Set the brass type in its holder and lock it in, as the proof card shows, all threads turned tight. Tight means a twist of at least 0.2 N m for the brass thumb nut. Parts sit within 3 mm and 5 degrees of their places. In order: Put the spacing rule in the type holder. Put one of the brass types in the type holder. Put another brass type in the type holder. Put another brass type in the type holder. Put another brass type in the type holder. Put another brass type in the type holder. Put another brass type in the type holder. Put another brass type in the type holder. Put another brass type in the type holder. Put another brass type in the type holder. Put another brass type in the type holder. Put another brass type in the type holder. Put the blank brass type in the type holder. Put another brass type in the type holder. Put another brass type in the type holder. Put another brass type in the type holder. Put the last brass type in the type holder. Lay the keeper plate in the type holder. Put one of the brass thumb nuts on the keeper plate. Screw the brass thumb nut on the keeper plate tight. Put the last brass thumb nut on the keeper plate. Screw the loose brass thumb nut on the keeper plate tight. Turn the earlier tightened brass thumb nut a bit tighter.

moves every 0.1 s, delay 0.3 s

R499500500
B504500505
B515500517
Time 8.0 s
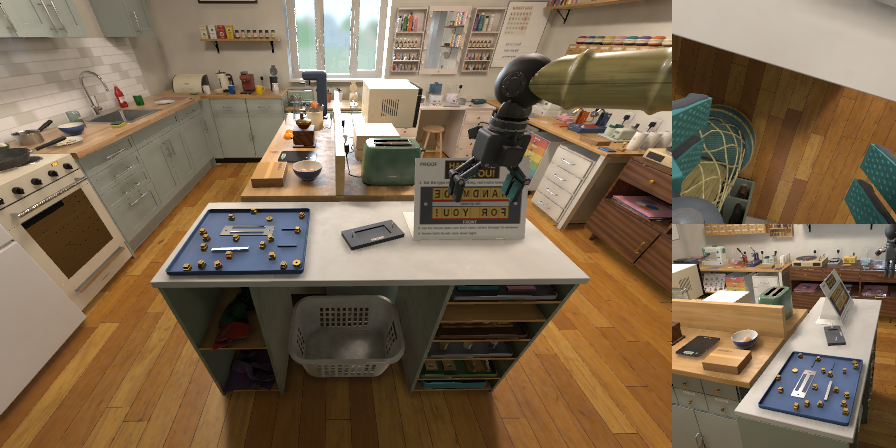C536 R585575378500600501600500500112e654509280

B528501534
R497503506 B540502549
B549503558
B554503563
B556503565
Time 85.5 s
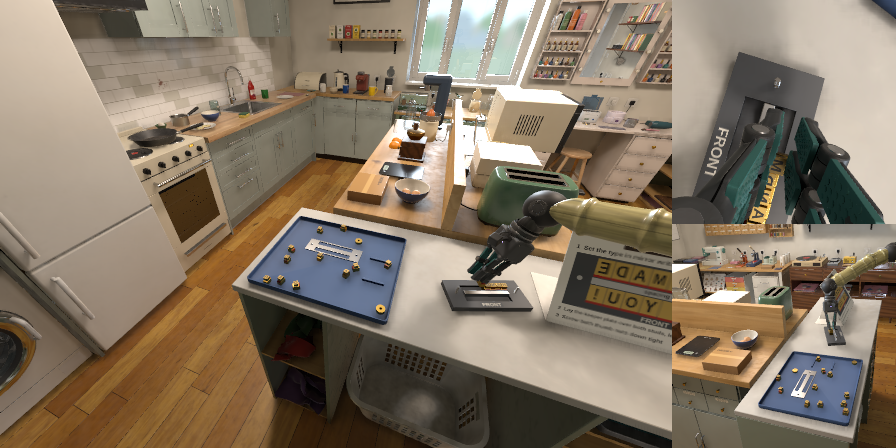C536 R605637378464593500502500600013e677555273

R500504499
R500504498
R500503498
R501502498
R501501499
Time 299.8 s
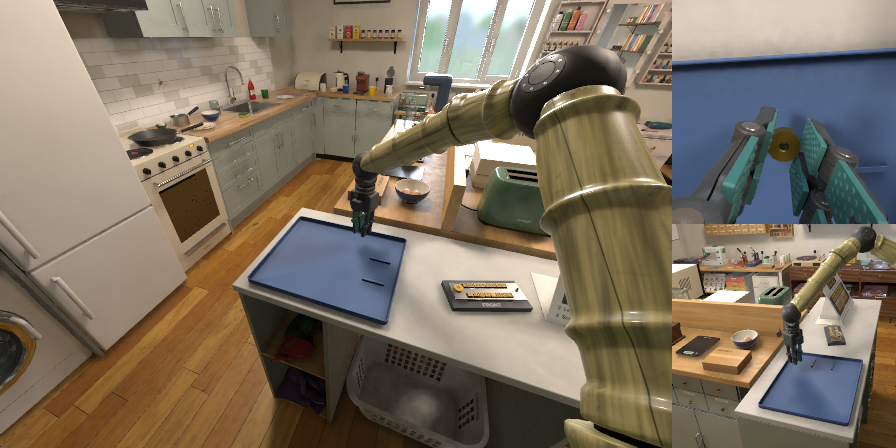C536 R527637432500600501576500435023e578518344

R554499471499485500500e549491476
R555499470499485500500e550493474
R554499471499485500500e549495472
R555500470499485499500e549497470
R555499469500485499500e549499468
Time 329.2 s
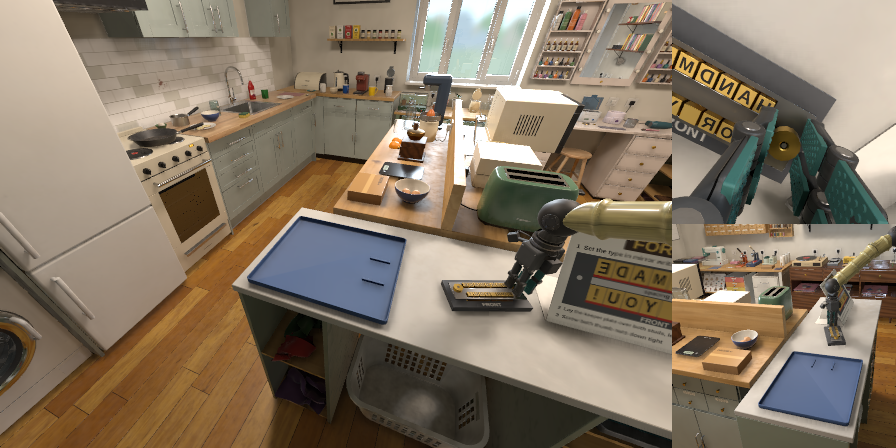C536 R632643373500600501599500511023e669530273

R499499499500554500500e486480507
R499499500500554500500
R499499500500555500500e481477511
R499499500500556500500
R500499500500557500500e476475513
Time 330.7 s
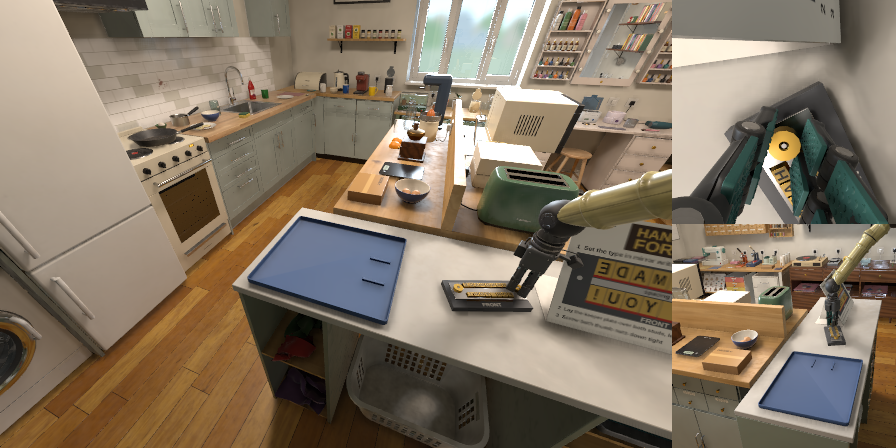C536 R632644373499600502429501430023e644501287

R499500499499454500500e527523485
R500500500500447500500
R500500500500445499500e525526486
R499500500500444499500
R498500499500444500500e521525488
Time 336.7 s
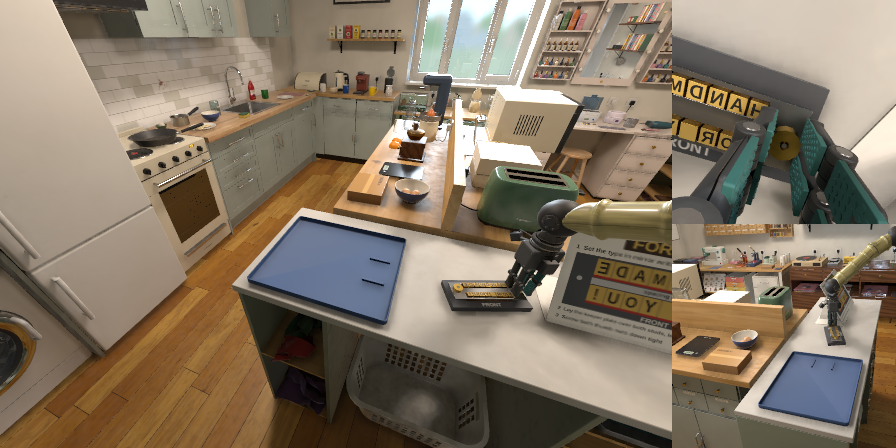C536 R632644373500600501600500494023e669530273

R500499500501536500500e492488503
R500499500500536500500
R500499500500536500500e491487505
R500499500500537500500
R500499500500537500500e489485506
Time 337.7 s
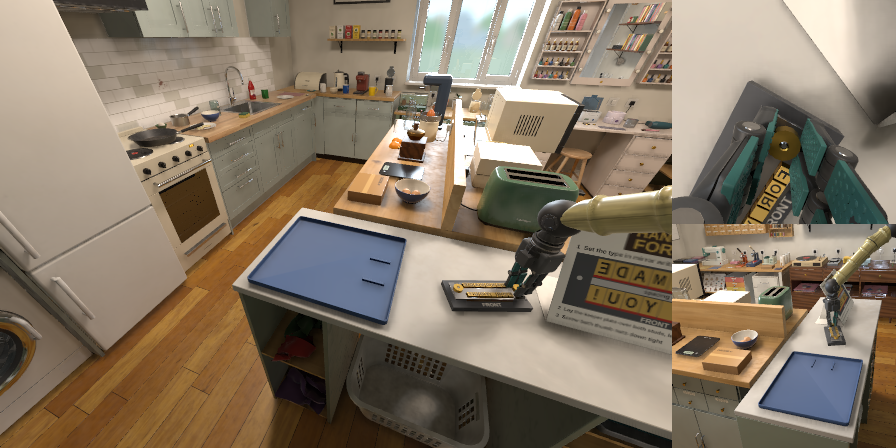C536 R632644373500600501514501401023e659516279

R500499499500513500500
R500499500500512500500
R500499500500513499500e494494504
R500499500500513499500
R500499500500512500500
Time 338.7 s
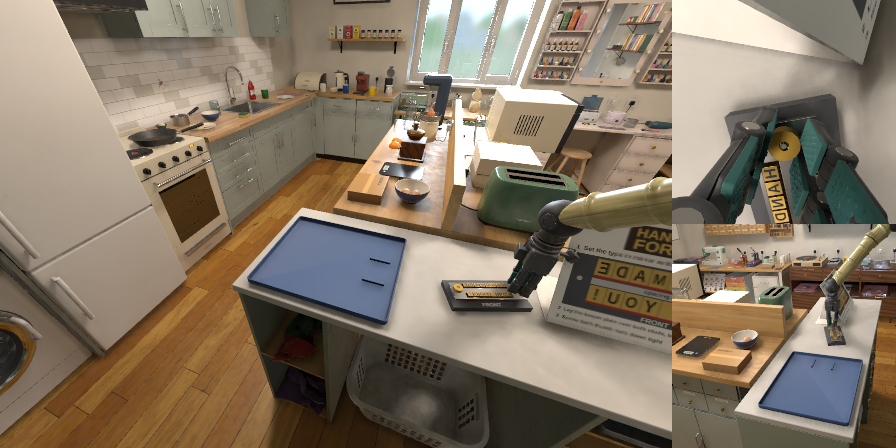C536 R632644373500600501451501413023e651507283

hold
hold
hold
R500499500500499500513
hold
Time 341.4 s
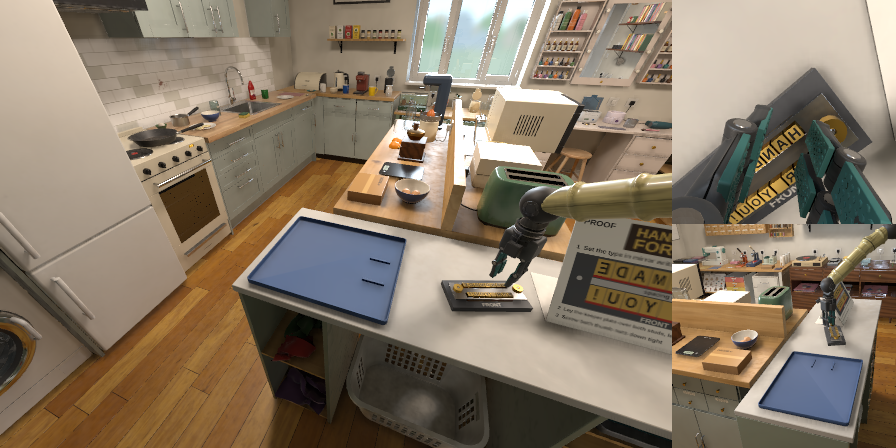C536 R623639380500600500559500419032e659519284

R482500502500463500500e501508506
R482500502500463501500e501508506
R482500501500463501500e501507506
R482499499500463500500e501506505
R481499498500463500500e501506504
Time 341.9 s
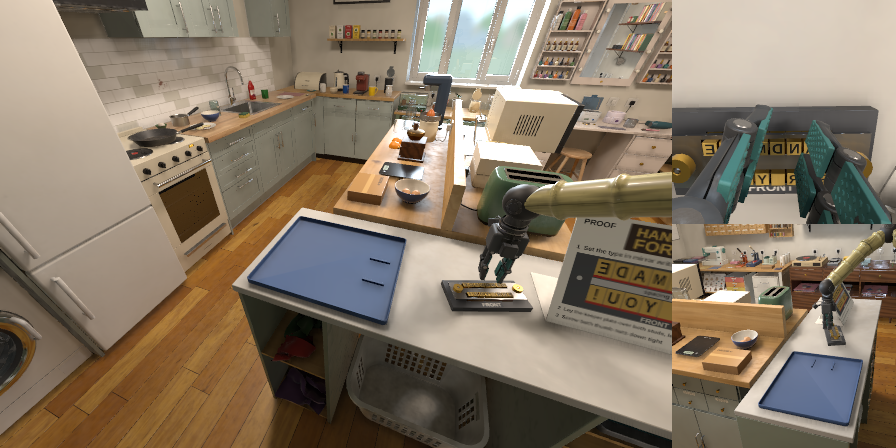C536 R614639382500600499597500475032e659523288

R481500497500464501500e501506503
R482500496500463501500e501505503
R484500495500463500500e502505502
R484499494500463500500e502506502
R484499493500463501500
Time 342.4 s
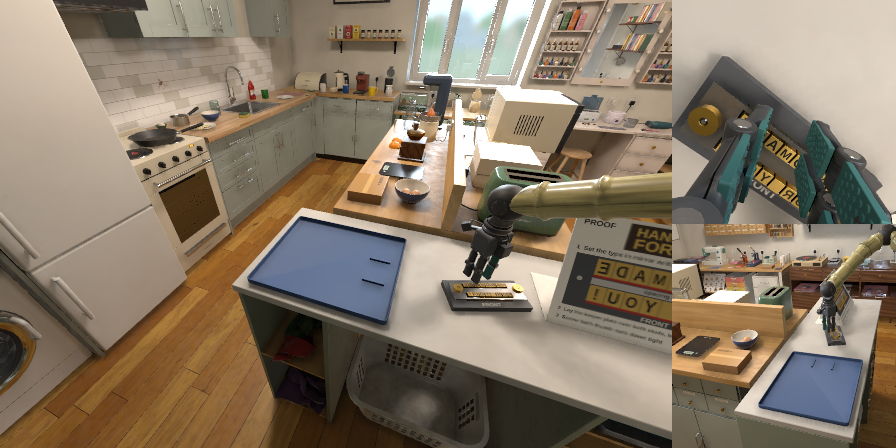C536 R604639381500600499590500544032e659527291

R486500493500463501500
R487500492500465501500e503506500
R488500493500466500500e504507500
R491499494500469500500
R492500494500473500500
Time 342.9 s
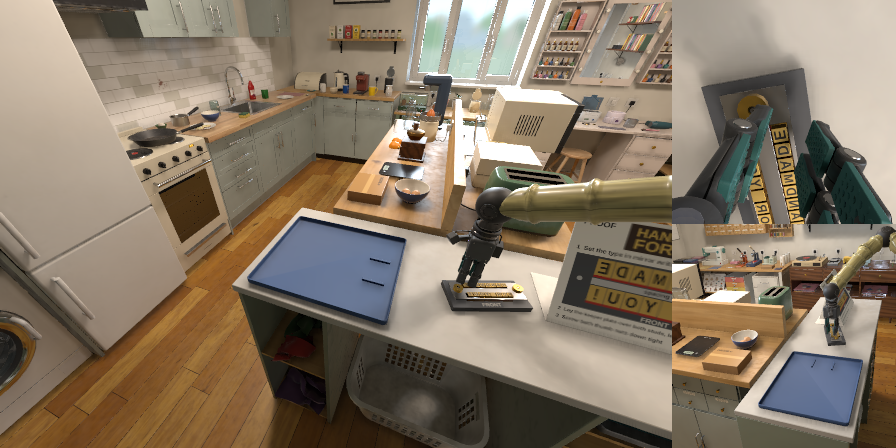C536 R596639378500600500541500591032e660529292

R493500494500477501500
R494500495500480501500
R496499496500483500500e502505499
R497499497499486500500
R497500497499489500500
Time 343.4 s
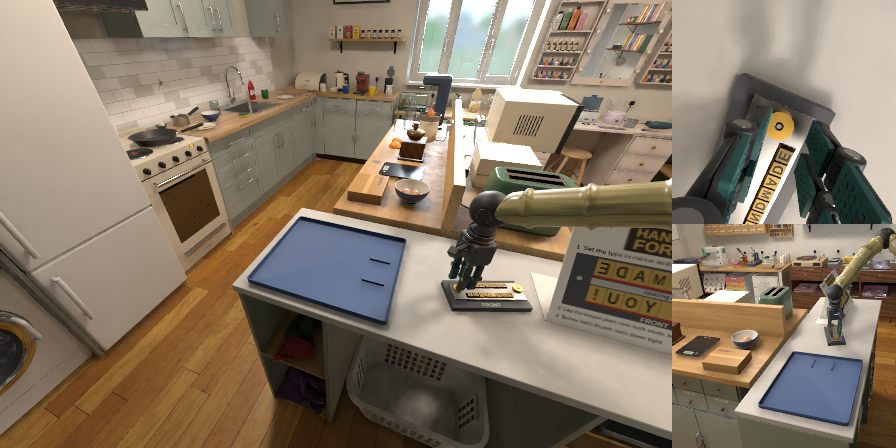C536 R591639375500600500487500599032e661532292

R497500498500491500500
R498500498500493500500
R499499499500495500500
R499499500500497500500
R499499500500498500500
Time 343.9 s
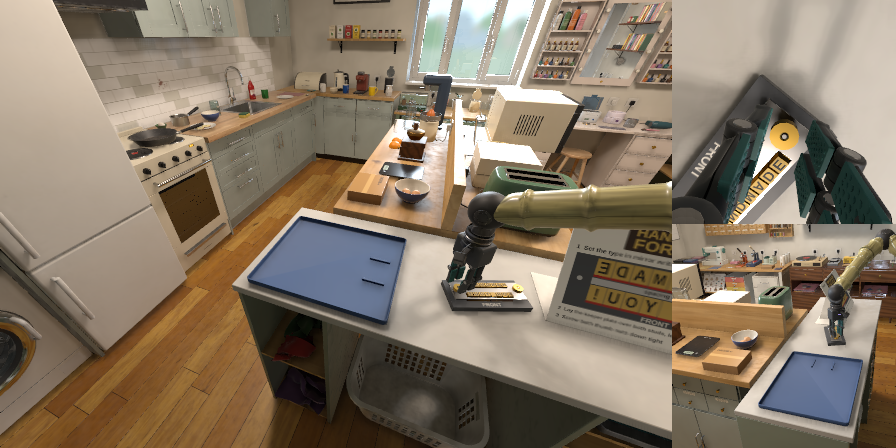C536 R590639373500600500462500593032e662533291

hold
hold
R500501500
R500502500501500500500
R500504500
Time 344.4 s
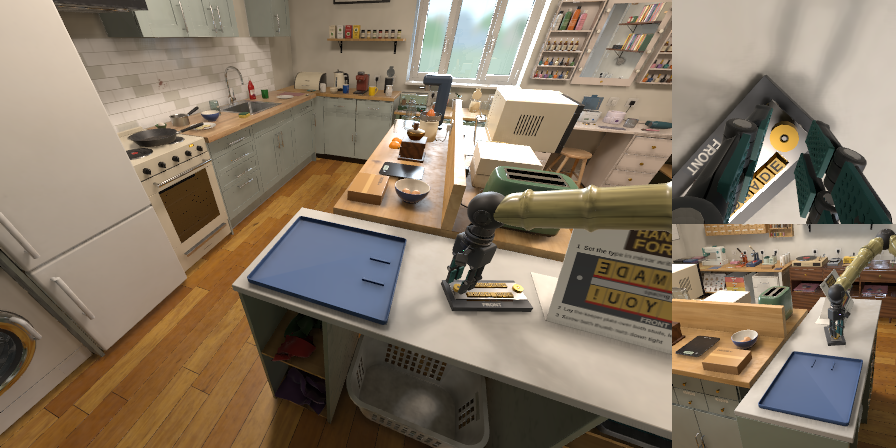C536 R589639373500600500457500590032e662533291

R500506500
R500508500
R499508500
R499505499
R500502499
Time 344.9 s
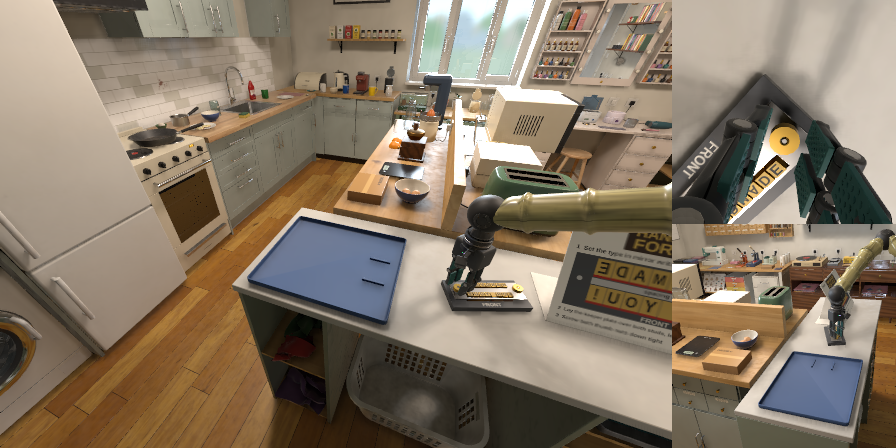C536 R590641373500600501457500590032e662533292

hold
R499500500500500501481
hold
hold
hold
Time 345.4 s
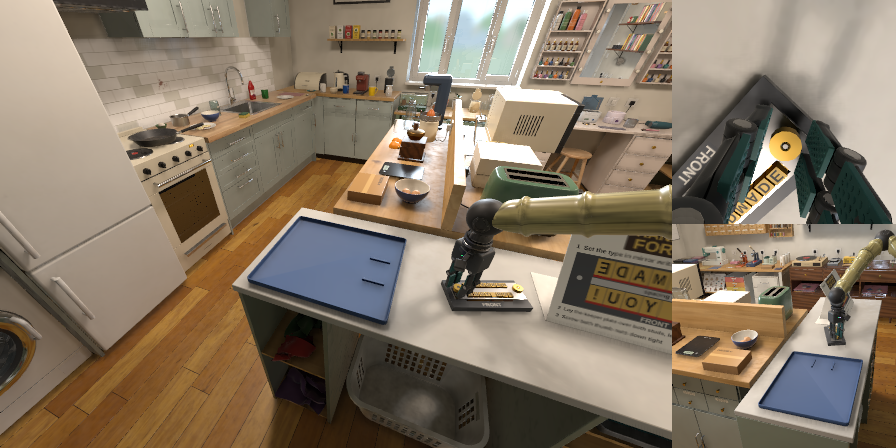C536 R590643373500600501457500590032e662534293

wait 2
R500500499500506500500e500502501
R500500500500513500500
R500500500500523500500
R500500499499532499500e496495502
R500500499499537499500
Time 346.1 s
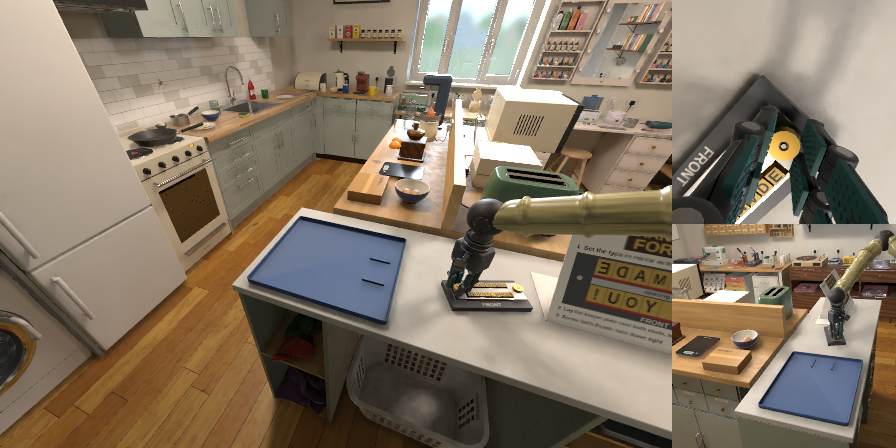C536 R590643373499600501460499591023e662534292

R500500499500538500500e496493501
R500500499500540500500e496493502
R500500499500538499500
R500500499499529499500e496494502
R500500499499519500500
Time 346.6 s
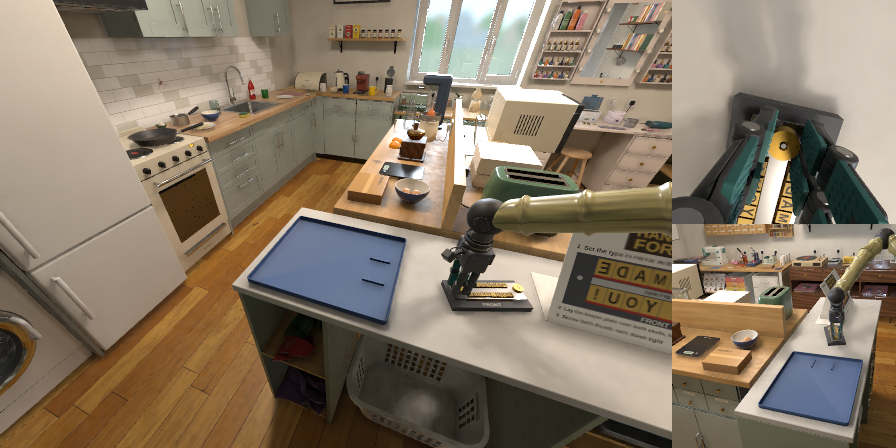C536 R590643373499600501516499599023e661531293

R500500499500514500500
R499500499500514500500
R499500499500514499500
R499500499500513499500
R499500499499513500500e499499501
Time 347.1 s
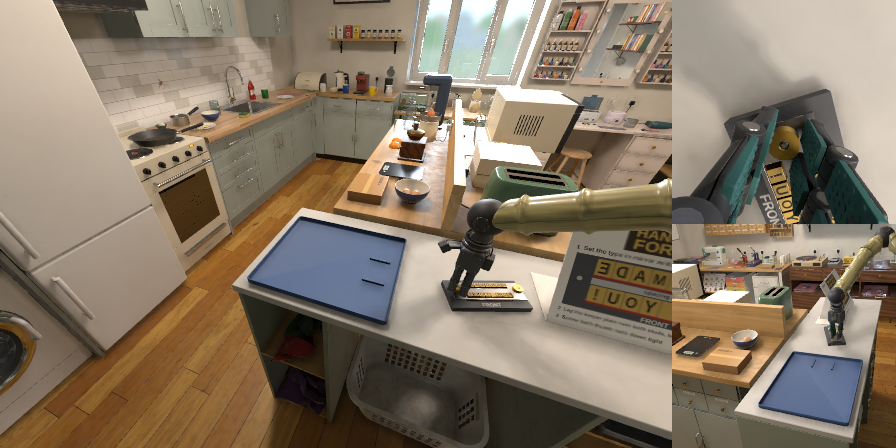C536 R590644373499600501560500580023e659529293

R500500499499514500500
R500500499500514500500
R499500499500514500500
R499500499500514500500
R500500499500513500500e499499500
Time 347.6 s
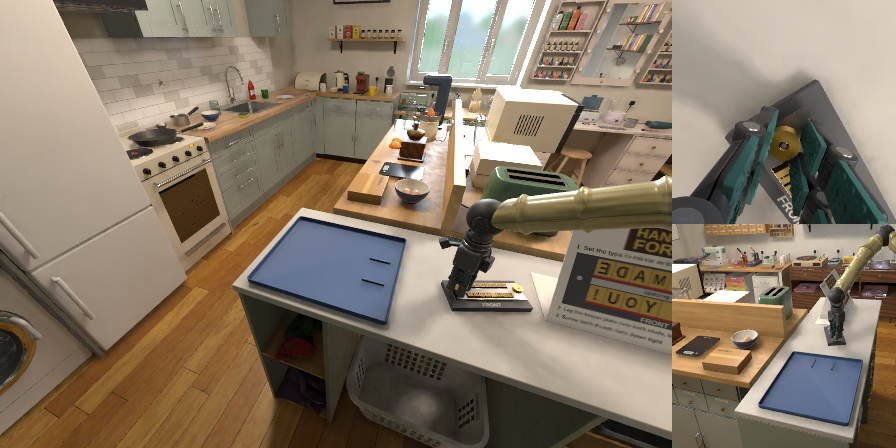C536 R589644373500600500578500563023e658527294

R500500499500513500500
R499499500500497500500
hold
hold
hold
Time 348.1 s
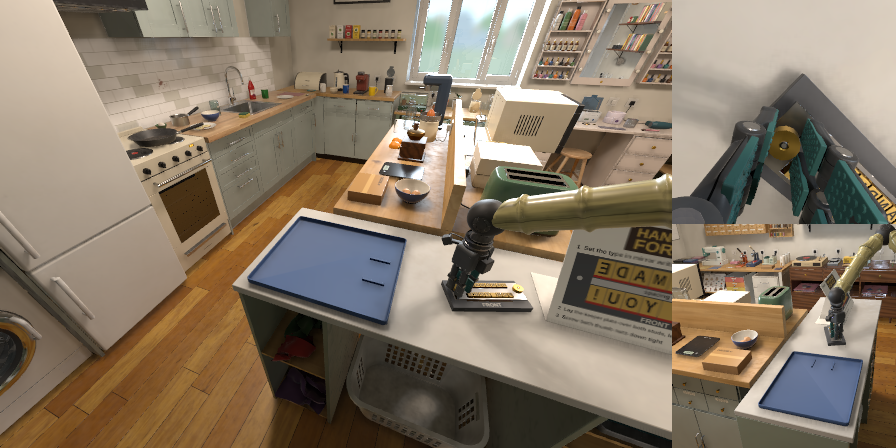C536 R590644373499600501590500543023e657525294

hold
R499499500500499500513
hold
hold
R500500499
hold
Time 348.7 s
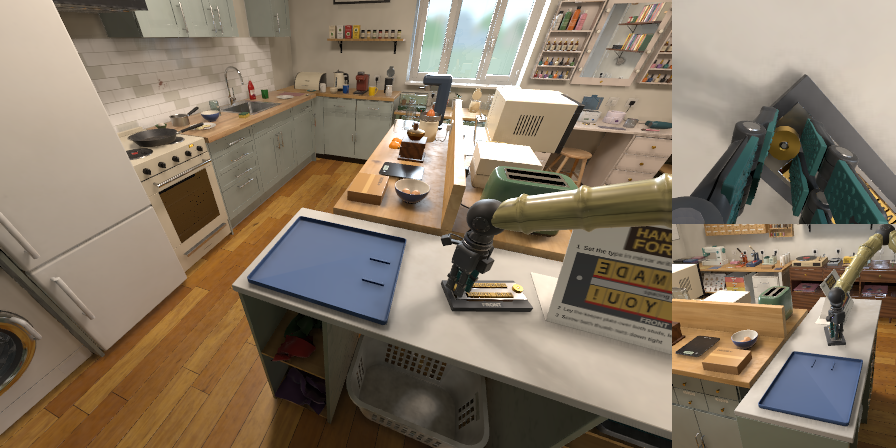C536 R589644373499600501587500549024e657526294

R500498500
R499493500
R499485500
R499478499
R499473499500499499500e502492489
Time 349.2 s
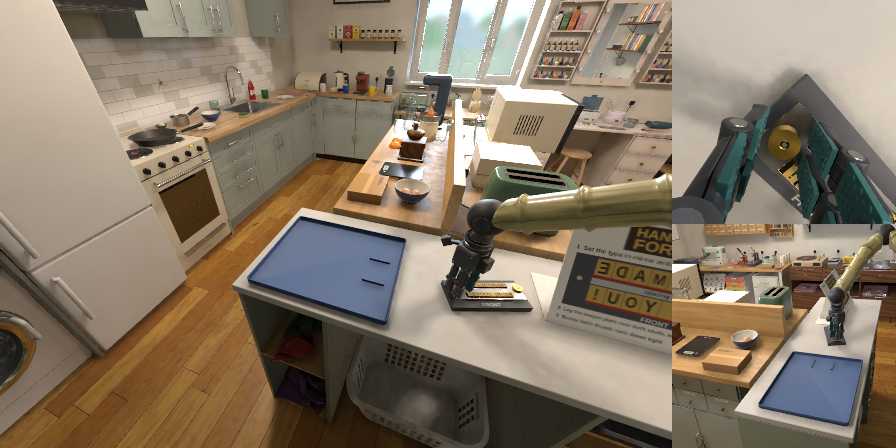C536 R590643373499600501587500549036e657525294

R499470495500496500517e505493485
R498469487500491500500e509495479
R497469477500485500540e512498474
R496469469499479500536e515502470
R496470466499477500540e517505469
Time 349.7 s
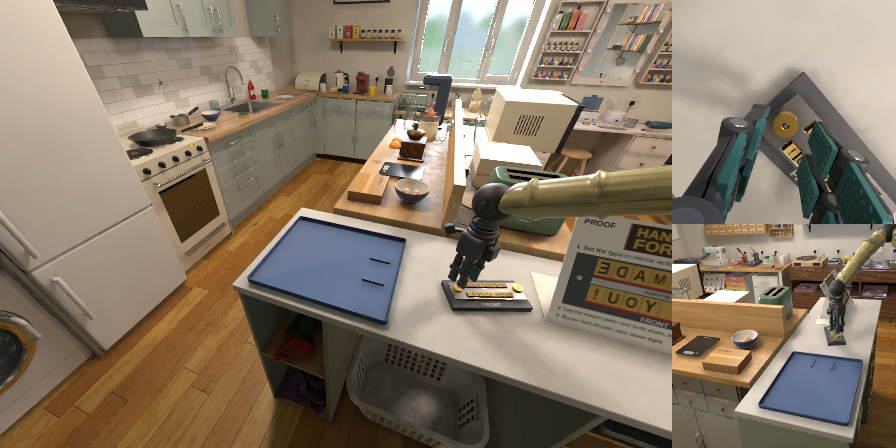C536 R589632372500600501586500552038e658522288

R497473469499478500525
R498478474499482500512
R498485479499486500500
R498492483499489500500
R498497488499491499500
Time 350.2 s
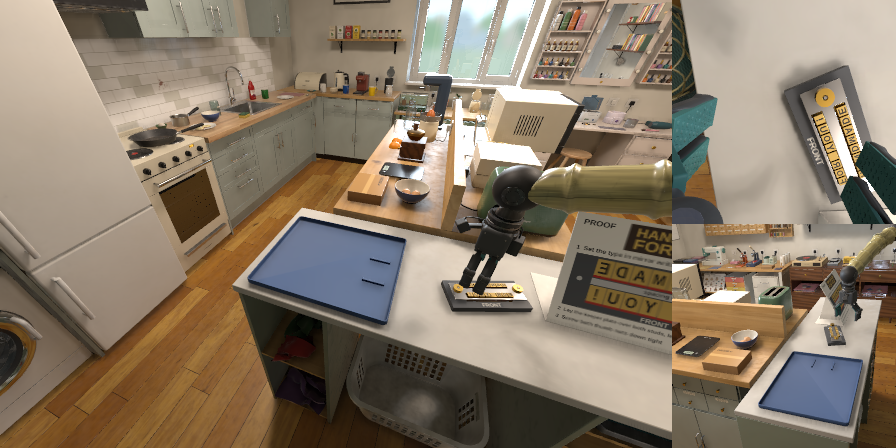C536 R588616357499600501562500579109e666523272

R498500492500494500500
R499500495500497500500
R500499496499498500500
hold
R499500500
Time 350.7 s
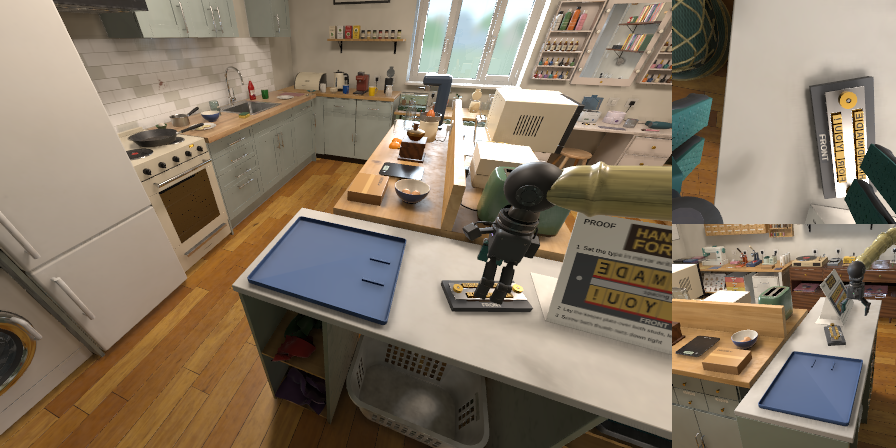C536 R587611349499600501545499589112e670526266

hold
hold
hold
hold
hold
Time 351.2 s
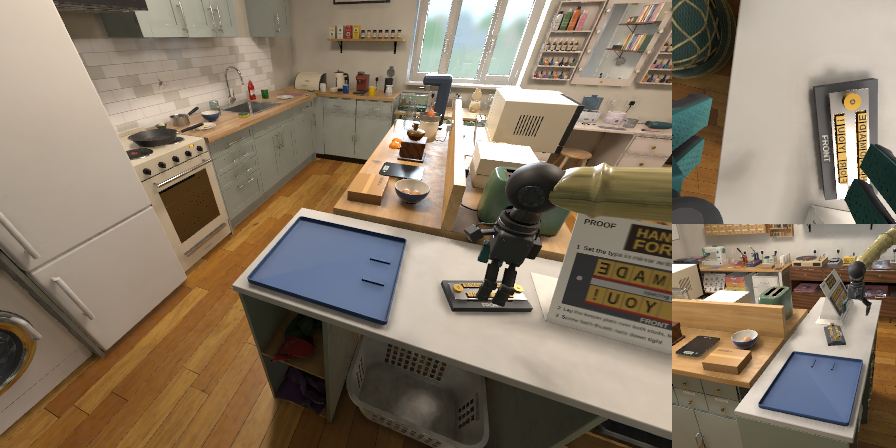C536 R587611348499600500544500590112e670526265

hold
hold
hold
hold
hold
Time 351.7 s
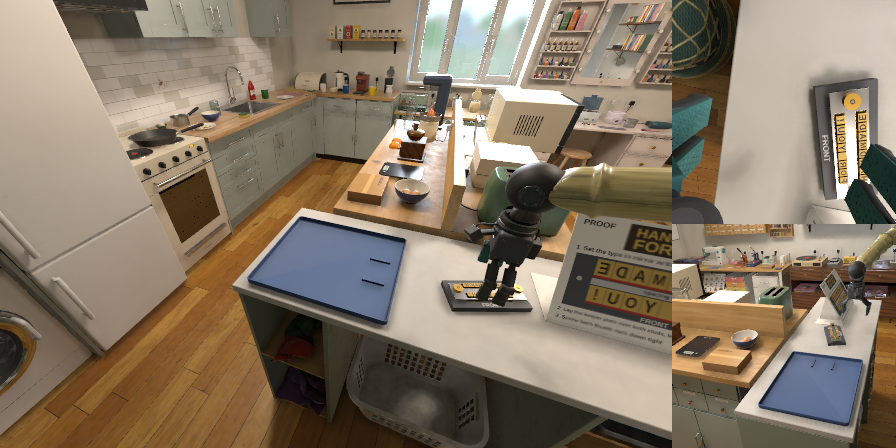C536 R587611348499600500544500590112e670526265

hold
hold
hold
hold
hold
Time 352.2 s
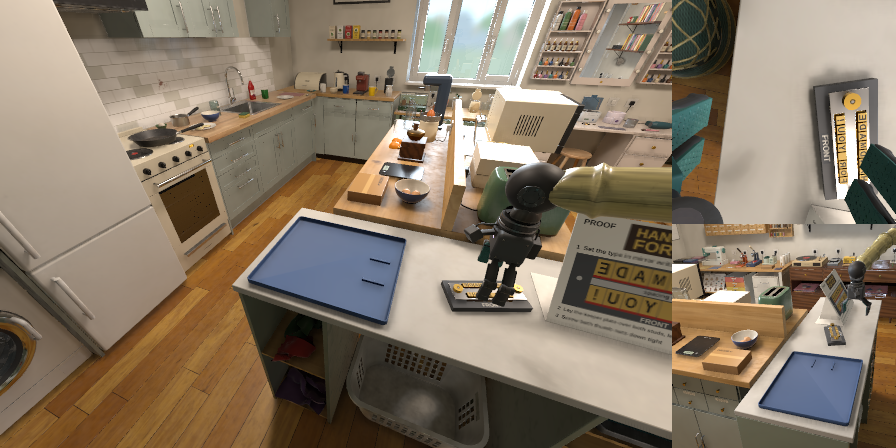C536 R587611348499600500544500590112e670526265

done
